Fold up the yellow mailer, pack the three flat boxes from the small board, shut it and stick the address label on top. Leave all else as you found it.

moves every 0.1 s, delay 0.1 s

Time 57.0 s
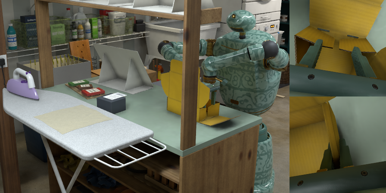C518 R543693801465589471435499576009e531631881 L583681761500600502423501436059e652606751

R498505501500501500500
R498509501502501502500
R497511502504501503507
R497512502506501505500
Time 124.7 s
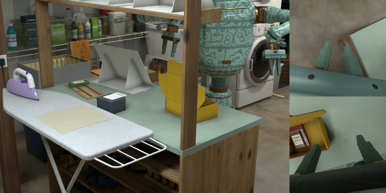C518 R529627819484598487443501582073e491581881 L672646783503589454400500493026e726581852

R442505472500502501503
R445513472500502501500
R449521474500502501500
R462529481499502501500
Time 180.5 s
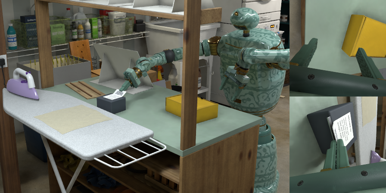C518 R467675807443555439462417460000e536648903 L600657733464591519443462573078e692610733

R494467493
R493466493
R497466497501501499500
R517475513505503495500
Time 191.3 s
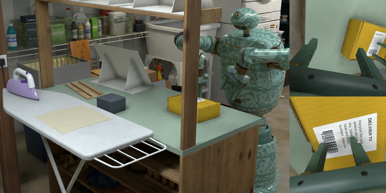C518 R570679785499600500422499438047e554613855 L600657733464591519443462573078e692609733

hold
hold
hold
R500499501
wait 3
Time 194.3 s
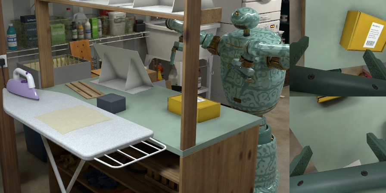C518 R550645832479596484424474441110e544596911 L606649738464591519443462573110e698607735

hold
hold
hold
hold
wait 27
done
